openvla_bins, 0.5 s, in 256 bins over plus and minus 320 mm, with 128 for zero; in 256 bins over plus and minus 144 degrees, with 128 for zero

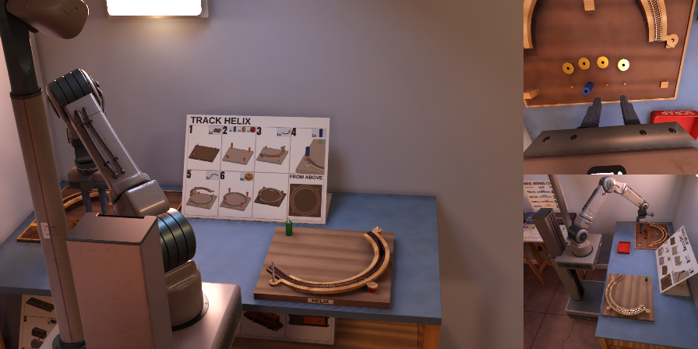R -453 94 2028, 6 90 43, 99 1 -16, 33. Base. Camera 1039, -5 -90 -44

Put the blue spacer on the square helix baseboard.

112 130 136 128 126 127 77 128 128 128
